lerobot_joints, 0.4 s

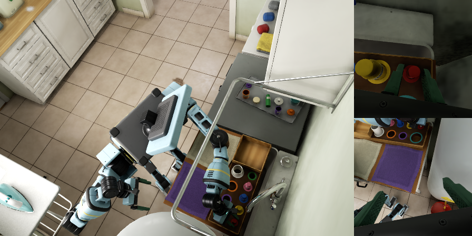R joints 147 75 -61 132 -58 90 -155, 340 -252 317, 42 40 -82, 69 -73 0, 110. L joints 123 -4 -93 59 60 -79 76, 687 -42 81, 57 10 -82, 17 -99 0, 34. Torso joints 363. Base. Camera 800 -235 1596, -43 25 -87, 71 68 -16
{"right_j1.pos": 147.0, "right_j2.pos": 75.4, "right_j3.pos": -60.5, "right_j4.pos": 132.4, "right_j5.pos": -58.4, "right_j6.pos": 90.4, "right_j7.pos": -154.9, "right_grip.pos": 100, "left_j1.pos": 122.7, "left_j2.pos": -4.3, "left_j3.pos": -93.0, "left_j4.pos": 58.5, "left_j5.pos": 59.6, "left_j6.pos": -78.7, "left_j7.pos": 76.3, "left_grip.pos": 31, "t1.pos": 362.5, "forward.pos": 0.0, "left.pos": 0.0, "turn_left.pos": 0.0}

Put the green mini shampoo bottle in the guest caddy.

{"right_j1.pos": 146.9, "right_j2.pos": 75.4, "right_j3.pos": -60.5, "right_j4.pos": 132.3, "right_j5.pos": -58.4, "right_j6.pos": 90.4, "right_j7.pos": -154.9, "right_grip.pos": 100, "left_j1.pos": 125.2, "left_j2.pos": -3.1, "left_j3.pos": -91.0, "left_j4.pos": 63.1, "left_j5.pos": 60.7, "left_j6.pos": -82.9, "left_j7.pos": 77.8, "left_grip.pos": 31, "t1.pos": 362.5, "forward.pos": 0.0, "left.pos": 0.0, "turn_left.pos": 0.0}
